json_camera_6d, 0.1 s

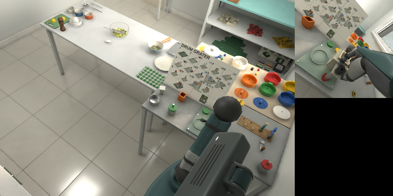R 414 185 1372, -7 62 78, 59 -60 54, 7, tips 2 30 124, 29 59 125, 6 45 73. Base. Camera 2150, 7 -63 -78
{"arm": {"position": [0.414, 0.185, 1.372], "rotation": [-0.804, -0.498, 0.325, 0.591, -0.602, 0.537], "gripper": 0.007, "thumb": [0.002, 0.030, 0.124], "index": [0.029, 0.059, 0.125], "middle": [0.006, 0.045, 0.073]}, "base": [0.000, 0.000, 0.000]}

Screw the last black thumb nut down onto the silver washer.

{"arm": {"position": [0.414, 0.185, 1.371], "rotation": [-0.803, -0.498, 0.328, 0.592, -0.601, 0.537], "gripper": 0.000, "thumb": [0.012, 0.033, 0.123], "index": [0.021, 0.054, 0.123], "middle": [0.006, 0.045, 0.073]}, "base": [0.000, 0.000, 0.000]}
